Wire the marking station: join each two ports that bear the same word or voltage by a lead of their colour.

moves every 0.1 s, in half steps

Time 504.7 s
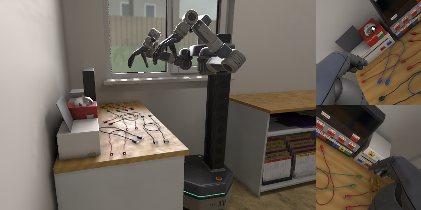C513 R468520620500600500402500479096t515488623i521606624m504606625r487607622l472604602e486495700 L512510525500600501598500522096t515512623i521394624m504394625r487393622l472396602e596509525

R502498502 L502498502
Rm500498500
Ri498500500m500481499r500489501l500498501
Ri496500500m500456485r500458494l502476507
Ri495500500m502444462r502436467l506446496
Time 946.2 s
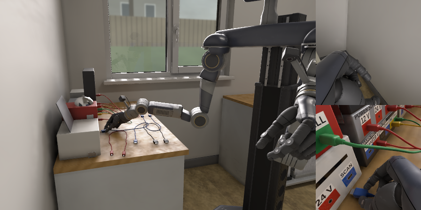C513 R432598525436568465451499587004t515532624i516559625m506544567r490541559l479540553e555581518 L554544345427568502504500600019t515476624i515429625m506457574r490460566l479461560e608576409

R502460502502516498500
R502458502502526498500
R501462504502532498500t503528489i505473488m500501498r500501499l500501499
R502482502502532498500e471492504
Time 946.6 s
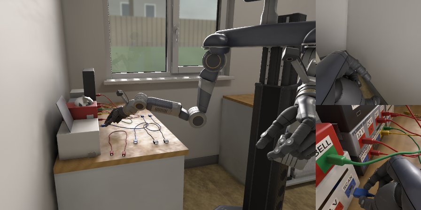C513 R432590526432570477467499595004t515532624i516559625m506544564r490541557l479540552e550580517 L554544345427568502504500600019t515476624i515429625m506457574r490460566l479461560e608576409

R502504502502530498500
R504514503502522498500i505472487r499501499l500501499
R504510499502512498500
R504506499
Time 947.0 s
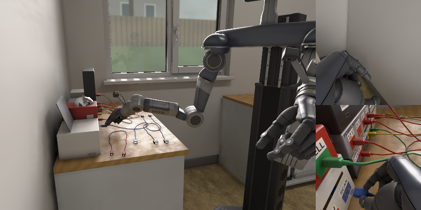C513 R432592526430571490483497599004t514533624i516559626m506545563r490543556l478542551e547579517 L554544345427568502504500600019t515476624i515429625m506457574r490460566l479461560e609576409

R502502500500502500500
hold
hold
R500500500497496506500
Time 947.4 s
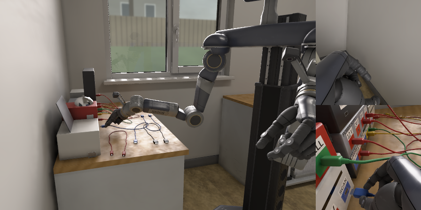C513 R432592526430571491484497599004t514533624i516559626m506545563r490543556l478542551e547579517 L554544346427568502504500600019t515476624i515429625m506457574r490460566l479461560e609576409

R500500500495494509500
R502498502495496507500
hold
hold
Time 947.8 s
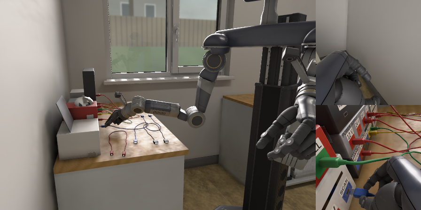C513 R431592526427567487482499598004t514533624i516559626m506545563r490543556l478542551e549579517 L554544345427568502504500600019t515476624i515429625m506457574r490460566l479461560e609576409

hold
R500496498
R500496498502500502500
R498496498
R496498497
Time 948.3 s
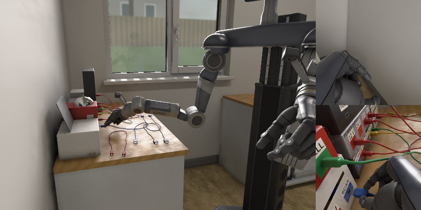C513 R431592526427567487482498598004t514533624i516559626m506545563r490543556l478542551e549579517 L554544345427568502504500600019t515476624i515429625m506457574r490460566l479461560e609576409

R494498497
R492500499
R494500499498502500500
R494498497494504499500
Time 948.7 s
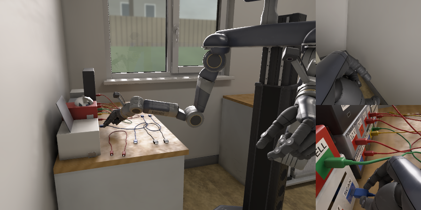C513 R430592526427567488483500599004t513533624i516559626m506545563r490543556l478542551e547579517 L554544346427568502504500600019t515476624i515429625m506457574r490460566l479461560e609576409

R495498495488504498500
R492500497484506498500
R490500497486504498500
R491498495492502499500
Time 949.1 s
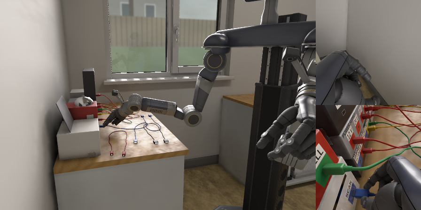C513 R429592526427567484487509599004t511534623i516560626m506545563r490543556l478542551e544578517 L555544346427568503504500600019t515476624i515429625m506457574r490460566l479461560e609576409

R493500495496500499500
hold
hold
hold
R495498495t507524491i505474489r500500501l500500501
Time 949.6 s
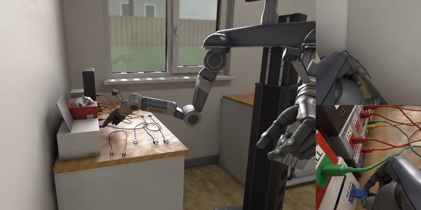C513 R429592526427567484488510599004t511534623i516560626m506545563r490543556l478542551e544578517 L555544345427568503504500600019t515476624i515429625m506457574r490460566l479461560e608576409

R497498495500500500500t505513496i502486495m500499505r500498503l500500503
Rt504499500i500501499m500499509r500498506l501498506
R498500498t504494501i500506500m500499506r500498509l501498505
R498500498t505493501i500506500m500500503
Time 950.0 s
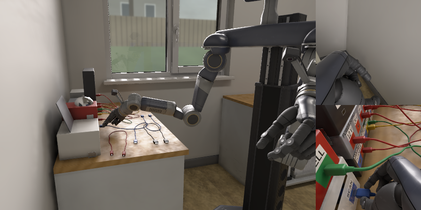C513 R428592525427567484488510599007t513531624i515563625m506544570r490540562l478540556e544578517 L554544345427568502503500600019t515476624i515429625m506457574r490460566l479461560e608576409

Rt503494501i500506500m500500502l500500502
Rt500498500i499502500l500500502
Rm500500502
Rm500500502
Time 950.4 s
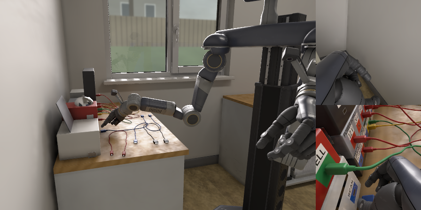C513 R428592525428567484487510599014t515527624i515567626m507543572r490540566l478540558e544578517 L554544345427568502504500600019t515476624i515429625m506457574r490460566l479461560e608576409

R502498500i500499500m500500502l501500501
R506502501504490501500t500504499i501495499l501499501
R510508503508474501500t501517496i502483495m500500499r500500498l501500499
R515514508512462502500t501505499i501494499m499500500r501500500l500499500
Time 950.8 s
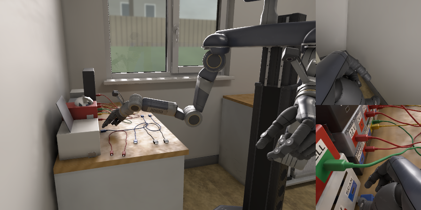C513 R429593525429568479479507597006t515532623i516561624m507543574r490540566l479539559e547579517 L554544345427568503504500600019t515476624i515429625m506457574r490460566l479461560e609576409

R517514508512458504500t502516495i503484495m500500498r500501498l500500499
R513516506510468503500t499492503i498509503m500500501r500500501l500500501
R508516503l500500501
R504516501502496500500t499490503i498511503
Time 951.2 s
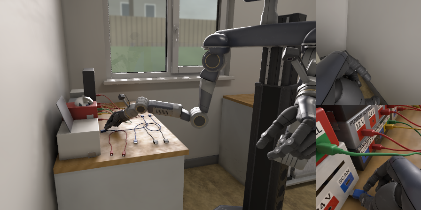C513 R432597526434568469458500591003t515534624i516560625m506543574r490540565l479539559e554580517 L554544346427568502504500600019t515476624i515429625m506457574r490460566l479461560e609576409

R502514500
R502510500
R502504500
hold
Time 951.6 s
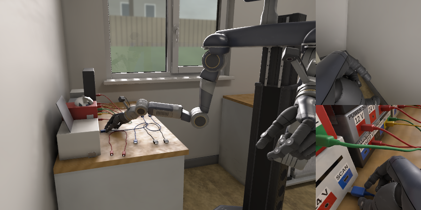C513 R432599526434568469457500590009t516530624i515564626m506543574r490540566l478539559e554581517 L554544345427568502504500600019t515476624i515429625m506457574r490460566l479461560e609576409

hold
Rt509496500i506502500
Rt514495500
Rt509497500
Rt500501500i501501500
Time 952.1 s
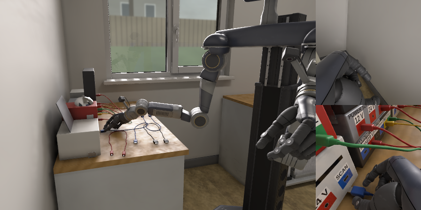C513 R432599526434568469457500590014t527526625i521566626m506543574r490540566l478539559e554581517 L554544345427568502504500600019t515476624i515429625m506457574r490460566l479461560e609576409

Rt495502500
Rt495502500
hold
hold
hold
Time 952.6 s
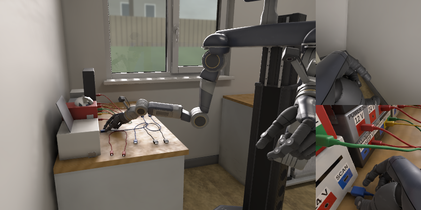C513 R432599526434568469457500590012t521528625i521566626m506543574r490540566l478539559e554581517 L554544345427568502504500600019t515476624i515429625m506457574r490460566l479461560e609576409

R504502501500504498500
R506504501503508496500
R506504501503506496500
R506502501501504496500
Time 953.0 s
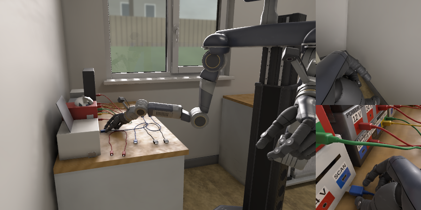C513 R432600526434570472460500592012t521528625i521566626m506543574r490540566l478539559e554581517 L554544345427568502504500600019t515476624i515429625m506457574r490460566l479461560e609576409

hold
Rt499500500
hold
Rt498500500
Rt500507500i500493499
Rt499512500i500489500
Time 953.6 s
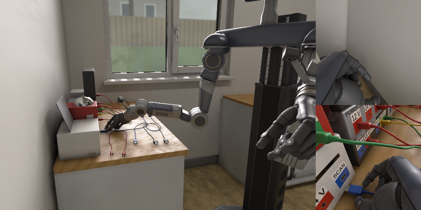C513 R433600526435571472461500592008t522531625i521563625m506543574r490540566l479539559e554580517 L554544345427568502504500600019t515476624i515429625m506457574r490460566l479461560e609576409

Rt500510500
Rt499505500
Ri500493498
hold
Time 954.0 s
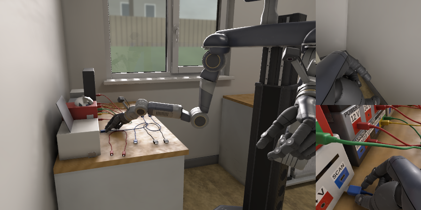C513 R433600527435571473462500592005t522532626i521560627m506543574r490540566l478539559e554580517 L554544345427568503504500600019t515476624i515429625m506457574r490460566l479461560e609576409

Rt500505499i500494498
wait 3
Rt497511497i499495498
Rt496517495
Rt495522493
Rt494525491
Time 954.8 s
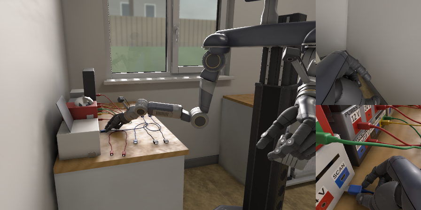C513 R433600526435571472461500592002t520537625i521564627m506543574r490540566l478539559e554580517 L555544345427568503504500600019t515476624i515429625m506457574r490460566l479461560e609576409

Rt495524490
Rt497517492
hold
hold
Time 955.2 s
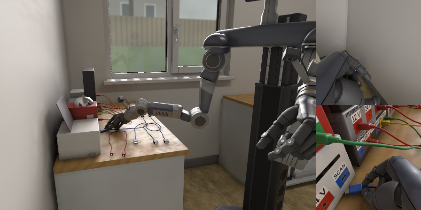C513 R433600526435570472461500592000t516549621i521565627m506543574r490540566l478539559e554580517 L555544345427568502504500600019t515476624i515429625m506457574r490460566l479461560e609576409

hold
R502496500500500500500
R504490501500502500500
R506482499502510498500t506488505
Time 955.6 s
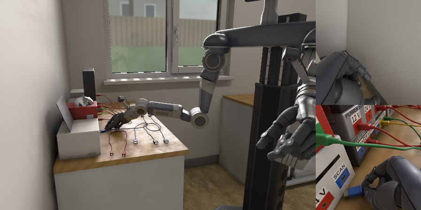C513 R433599526435571473462500592000t515554618i521561626m506543574r490540566l478539559e554581517 L554544345427568503504500600019t515476624i515429625m506457574r490460566l479461560e609576409

R507478495507520495500t512473509
R505476491513530492500t507482507
R501478490516538488500t502495501e443484504
R499482490516542488500t497505499e431478503
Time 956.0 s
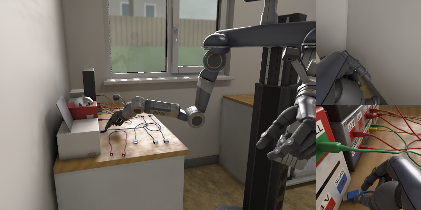C513 R434595525436576493482494598001t523534626i521555625m506543574r490540566l478539559e547579517 L554544345427568502504500600019t515476624i515429625m506457574r490460566l479461560e608576409

R499482492516540488500t498504499
R501486492511530491500
R503490496507518495500
R504496501503508496500
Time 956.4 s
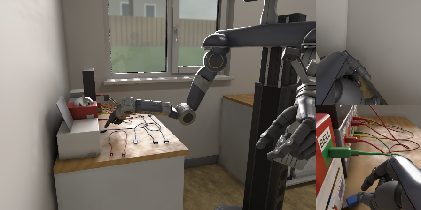C513 R434593525441580514504486599000t521538625i521555625m506543574r490540566l478539559e535575515 L554544345427568502504500600019t515476624i515429625m506457574r490460566l479461560e608576409

R502496500
R502498500500500500500
hold
R502500500t494495499i497503501
R500500500498492502500t494489499i495511501
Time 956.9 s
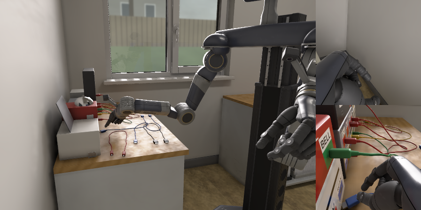C513 R434592525442580515505486599000t520537625i520556625m506543574r490540566l478539559e535574515 L554544345427568502504500600019t515476624i515429625m506457574r490460566l479461560e608576409

R500500502495482503500
R499502506491470505500i497507500
R499504508489460505500
R497506510489454507500
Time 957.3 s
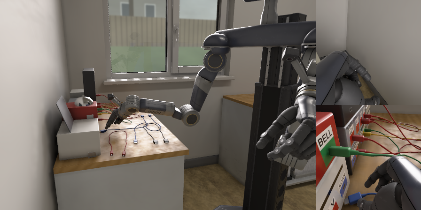C513 R433593525439579497485491598012t515527624i516566626m506543574r490540566l478539559e543577517 L554544345427568503504500600019t515476624i515429625m506457574r490460566l479461560e608576409

R495506509489454509500
R495504509489454509500
R495504509489454509500
R495506509489454509500
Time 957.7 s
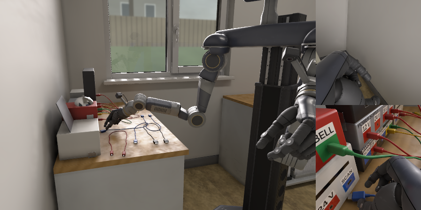C513 R432595526440574469452497588013t515527624i515566625m506543574r490540566l478539559e551580519 L554544345427568503504500600019t515476624i515429625m506457574r490460566l479461560e608576409

R495508507489456507500
R495512505491464507500e502494529
R497518506493474505500
R501518504
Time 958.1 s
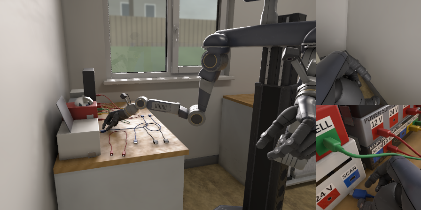C513 R430598527448569449431500572013t515527624i515566625m506543574r490540566l478539559e553579524 L554544346427568502504500600019t515476624i515429625m506457574r490460566l479461560e609576409

R502512500
R502506498500498500500
hold
hold
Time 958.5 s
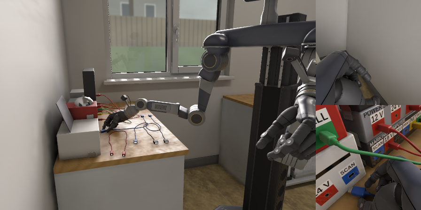C513 R431599527449568448429500570012t516527624i515566625m506543574r490540566l478539559e553579524 L554544345427568503504500600019t515476624i515429625m506457574r490460566l479461560e609576409

R502500498500508500500
R504500501500514500500t499500500
R504498501500512500500
hold
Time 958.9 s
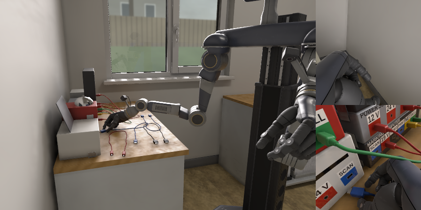C513 R431599527445568452434500575013t515527624i515566625m506543574r490540566l478539559e553579522 L554544345427568502504500600019t515476624i515429625m506457574r490460566l479461560e609576409

hold
hold
R502500500t500505500i500495500
R502500500500500502500
Ri500495500
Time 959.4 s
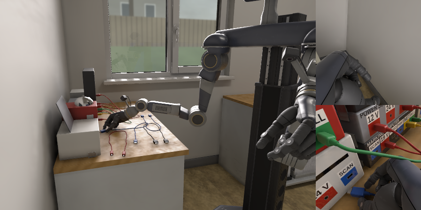C513 R431599527445568452434500576008t516530624i515563626m506543574r490540566l478539559e554580522 L554544345427568502504500600019t515476624i515429625m506457574r490460566l479461560e609576409

Rt499504500i500494500
Rt500504499i501495499
Rt501514495i503485494m500500498r500501498l501500498
Rt502524491i504477490m500500497r500500497
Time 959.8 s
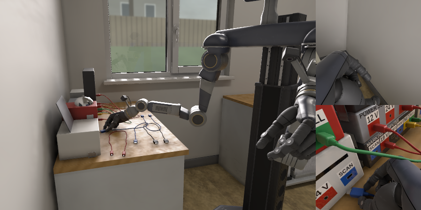C513 R431599527444568452435500576004t516532624i516559625m506543574r490540565l479539559e554580522 L554544345427568502504500600019t515476624i515429625m506457574r490460566l479461560e609576409

Rt500515495i502486494m500500497l501501497
Rt501506498i501495498m500500497r500500497
Rt502506499i501496499m500500497r500500497l500500498
R500500500500498500500t502506498l500500498
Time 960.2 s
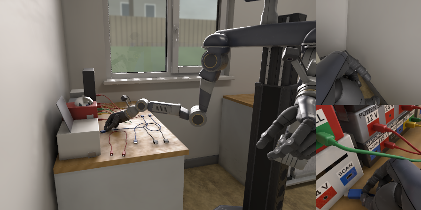C513 R431599527444568452435500576000t515538622i517552623m507544570r490540562l479540556e554580522 L554544346427568502504500600019t515476624i515429625m506457574r490460566l479461560e609576409

R500500500500492500500t501502499i500501500m500499500r500500499l501500500
R502498502500488500500t501494501i499509502m500500502r500500502l500500502
R502498502500484500500t500489502i498515502m500499504r500500504l500500502
R504498503500484500500t500487502i498514502r500500504
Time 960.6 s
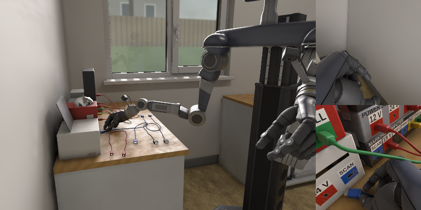C513 R431599527449568447428500570003t515534623i516560625m507543571r490540563l479540557e553579524 L554544345427568503504500600019t515476624i515429625m506457574r490460566l479461560e609576409

R504496503500484500500t500490501m500500502r500500502l500500502
R503496505500484500500t499493500m500501502r500500502
R502496502500488500500t500498500l500500502
Rt500501500
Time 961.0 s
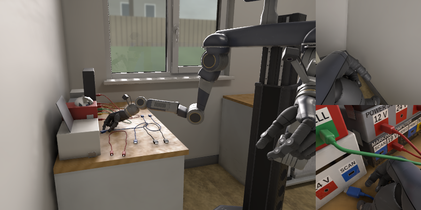C513 R431599527455568442421500562017t515524624i515568625m507543574r490540566l479540559e552578527 L554544346427568502504500600019t515476624i515429625m506457574r490460566l479461560e609576409

hold
Rl500499501
R502498498
R499500492500504502500
R494502485500506502500
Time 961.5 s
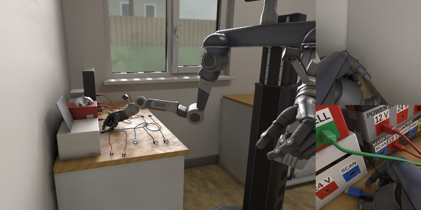C513 R431599527454568442422500562016t515525624i515568625m507543574r490540566l478539560e552578526 L554544346427568502504500600019t515476624i515429625m506457574r490460566l479461560e609576409

R494500485500506500500
R497500490
hold
hold
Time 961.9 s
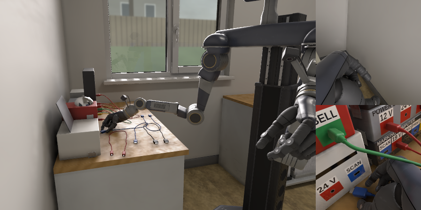C513 R430599524453568444423500564015t516526624i515568625m507543574r490540566l478539560e551578525 L554544346427568502504500600019t515476624i515429625m506457574r490460566l479461560e609576409

Rt499500500
hold
Rt499504500i500496500
R502500500502502500500i500495500
Rt499504500i500495500
Rt499504500i500494500
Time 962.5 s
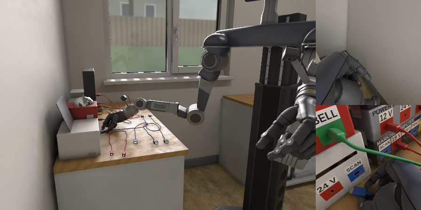C513 R430599524452568445424500565010t516529624i515564626m507544574r490540566l478539560e552578525 L554544345427568502504500600019t515476624i515429625m506457574r490460566l479461560e609576409

Rt499504500i500494500
Rt499504500i501494500
R500502498t499501499i500498499
Rt500511497i502489496m500500499r500501499l501501498
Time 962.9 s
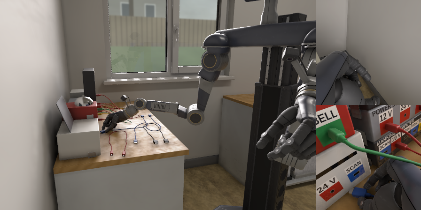C513 R430599524452568445424499565007t516530625i516560626m507544574r490540566l478539560e552578525 L554544346427568502504500600019t515476624i515429625m506457574r490460566l479461560e609576409

Rt501522492i504479491m500500497r500500497
Rt502529489i505473488l501500497
R502500500m500500497r500500497l501500497
Rm500500497r500500497
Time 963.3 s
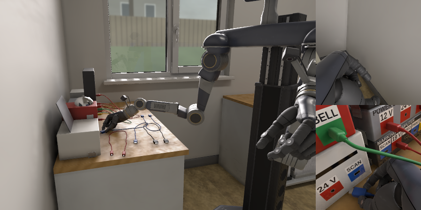C513 R430600524452568445424500565004t517532624i516559625m507544571r490540563l479539556e552578525 L554544345427568502504500600019t515476624i515429625m506457574r490460566l479461560e609576409

Rm500500497r500500497l500500498
Rm500500497r500500497l500500498
R504494501
R506490501500504500500m500500497r500500497l500501498
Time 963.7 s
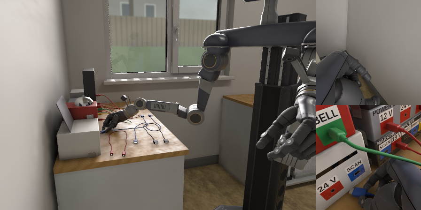C513 R430599524452568445424500565004t516532624i516559625m507544568r491540560l479540554e552578525 L554544345427568502504500600019t515476624i515429625m506457574r490460566l479461560e609576409

R506484501500514500500t501520493i503480492m500500497l500501498
R508482501500526500500t501512497i501488496m500500497r499501498l500501498
R510482501502536502500i502488496m500500497l500501498
R510486501502540502500m500501498r500501499
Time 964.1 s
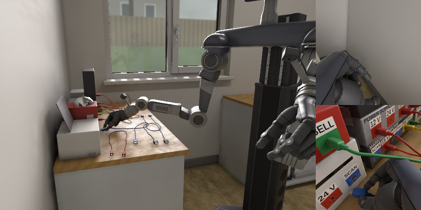C513 R431596525441568457440499580005t515532625i516559625m507544564r490541557l478541552e554580520 L554544346427568502504500600019t515476624i515429625m506457574r490460566l479461560e609576409

R506488501502540502500t502514495i502486495r500501499l500501499
R506488503500542502500t502513496i502488496
R506488503500542502500r500501499
R506490501502540502500r500502499
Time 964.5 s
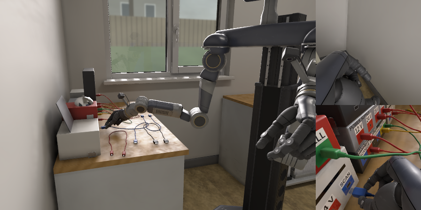C513 R432594526430568477466498594006t516532624i516560625m507545563r490542556l478542551e553580516 L554544345427568502504500600019t515476624i515429625m506457574r490460566l479461560e609576409

R504492503502530502500t500513496i502486495e482496502
R502492502500520502500
R502496502500510500500
hold
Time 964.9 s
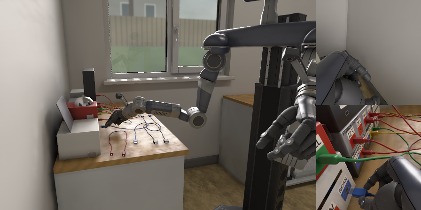C513 R432593526428567486479497598006t515532624i516559625m507545563r490543556l478542551e551580516 L554544346427568502504500600019t515476624i515429625m506457574r490460566l479461560e609576409

hold
hold
R502496502495500503500
R503494505491500507500
hold
